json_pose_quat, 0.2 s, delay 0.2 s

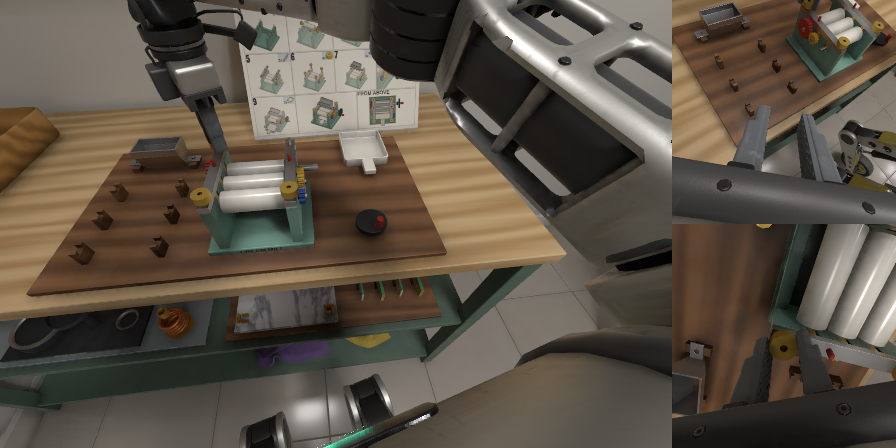R 528 37 933, 0 0 -100, -96 -29 0, 24. L 358 329 1040, 44 -63 -64, -82 -57 0, 26. Base. Head -19 50. Camera 113 -25 1166, 61 -21 -77, -32 -95 0
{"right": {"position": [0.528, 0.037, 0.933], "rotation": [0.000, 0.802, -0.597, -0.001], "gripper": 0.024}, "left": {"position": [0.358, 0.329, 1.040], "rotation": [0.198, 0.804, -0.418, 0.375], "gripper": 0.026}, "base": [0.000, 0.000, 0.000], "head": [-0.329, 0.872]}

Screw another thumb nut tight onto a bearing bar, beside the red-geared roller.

{"right": {"position": [0.529, 0.037, 0.933], "rotation": [0.001, 0.588, -0.809, 0.000], "gripper": 0.000}, "head": [-0.327, 0.872]}
